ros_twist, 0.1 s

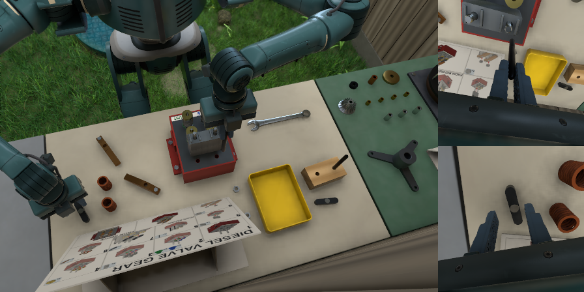R 461 -322 52, -1 -1 -100, -31 95 0, 38. L 437 88 228, 8 0 -100, 1 100 1, 9. Base. Camera 754 -57 881, -40 17 -90, 28 96 5

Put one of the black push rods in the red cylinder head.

right_twist: {linear: {x: 0.000, y: 0.000, z: 0.000}, angular: {x: 0.00, y: 0.00, z: 0.00}}
right_gripper: {position: 0.038}
left_twist: {linear: {x: -0.008, y: -0.031, z: 0.012}, angular: {x: 0.00, y: 0.00, z: 0.00}}
left_gripper: {position: 0.000}
cmd_vel: {linear: {x: 0.000, y: 0.000}, angular: {z: 0.00}}
